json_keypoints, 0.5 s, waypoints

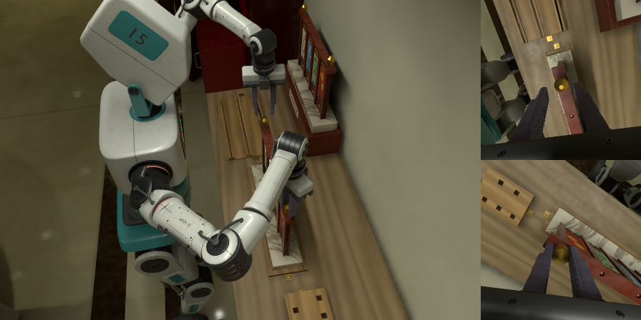R 406 -273 1072, 0 -1 -100, -36 93 -1, 27. L 423 87 1123, 0 0 -100, 98 -18 0, 42. Base. Camera 197 -879 2029, 9 65 -76, 98 -20 -6
{"right": {"points": [405.9, -272.0, 1191.5, 414.4, -294.4, 1071.7, 397.4, -250.9, 1071.4]}, "left": {"points": [423.4, 87.4, 1242.8, 453.8, 81.5, 1122.8, 392.9, 92.4, 1122.8]}, "base": [0.0, 0.0, 0.000]}

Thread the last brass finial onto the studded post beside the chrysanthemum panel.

{"right": {"points": [406.1, -272.2, 1190.5, 401.5, -282.1, 1070.6, 409.9, -263.6, 1070.5]}, "left": {"points": [424.6, 87.6, 1205.6, 455.0, 81.6, 1085.6, 394.2, 92.6, 1085.6]}, "base": [0.1, 0.1, 0.000]}
